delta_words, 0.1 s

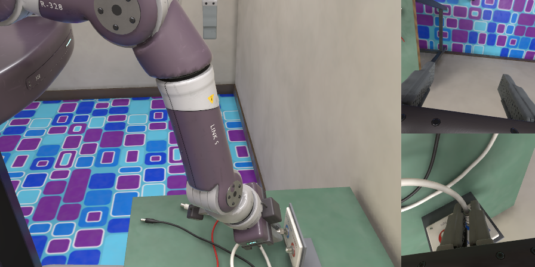R 124 550 500, 49 80 35, -4 -38 92, 11. L 17 291 883, 0 100 0, 2 0 100, 94. Base. Camera 1410, -1 55 83, 100 1 0

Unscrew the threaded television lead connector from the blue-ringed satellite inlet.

R right 2 up 1 away 1 tipnear 14 ccw 1 tipright 1 close 3 L right 1 B500500500
